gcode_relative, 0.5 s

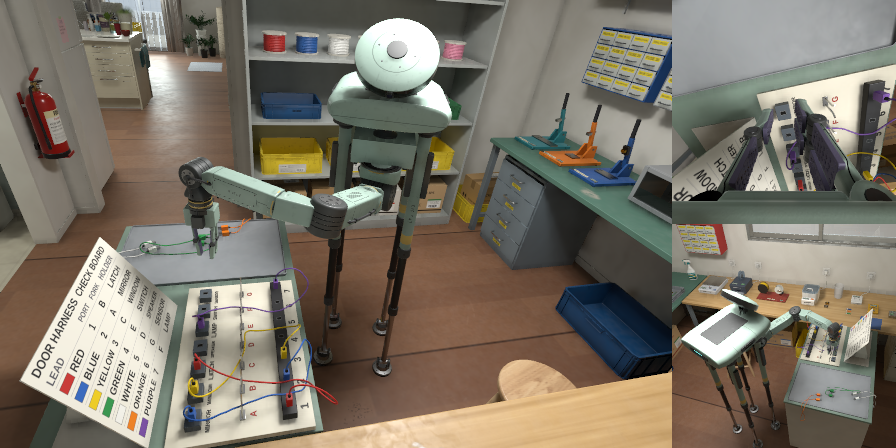R 519 -479 162, 3 1 -100, -13 99 0, 27. Base. Camera 1381 -20 861, -84 -8 -54, -14 99 7

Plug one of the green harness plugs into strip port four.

G91 G1 X-49.3 Y-32.5 Z-0.4 A1.1 B-12.4 C-31.7 S27.3
